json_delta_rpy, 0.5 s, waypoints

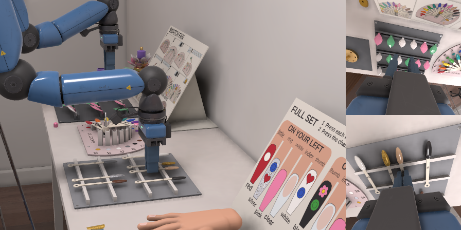R 469 -260 23, 0 0 -100, 0 -100 0, 7. L 472 375 134, 1 0 -100, 0 -100 0, 31. Base. Camera 148 -1572 594, 26 92 -31, 96 -27 1

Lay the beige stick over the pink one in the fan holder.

{"right": {"position": {"x": -1.1, "y": 17.1, "z": 64.0}, "rotation": {"roll": -0.2, "pitch": -0.3, "yaw": 0.0}, "grip": 0.00}, "left": {"position": {"x": 0.6, "y": -0.1, "z": 0.6}}, "base": {"forward": 0.1, "left": -0.2, "turn_left": 0.0}}
